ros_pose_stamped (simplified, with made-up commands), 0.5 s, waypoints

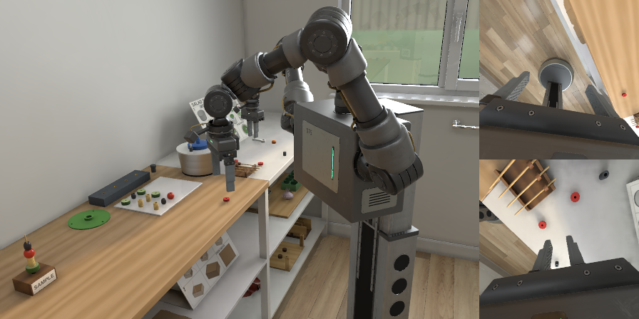R 49 -768 141, 0 0 -100, 38 -92 0, 28. L 453 56 300, 0 0 -100, 0 -100 0, 110. Base. Camera 756 1080 743, -30 -89 -34, -94 34 -4
right_pose: {position: {x: 0.0490, y: -0.7679, z: 0.1405}, orientation: {x: -0.981, y: -0.195, z: 0.000, w: 0.002}}
right_gripper: {position: 0.0284}
left_pose: {position: {x: 0.4534, y: 0.0561, z: 0.3001}, orientation: {x: 1.000, y: 0.000, z: -0.001, w: 0.000}}
left_gripper: {position: 0.1100}
base: {forward: 0.0000, left: 0.0000, turn_left: 0.000}

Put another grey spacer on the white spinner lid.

right_pose: {position: {x: -0.1245, y: -0.7860, z: 0.0580}, orientation: {x: -0.995, y: -0.097, z: 0.000, w: 0.002}}
left_pose: {position: {x: 0.4533, y: 0.0560, z: 0.3002}, orientation: {x: 1.000, y: 0.000, z: 0.000, w: 0.000}}
base: {forward: 0.0000, left: 0.0000, turn_left: -0.001}
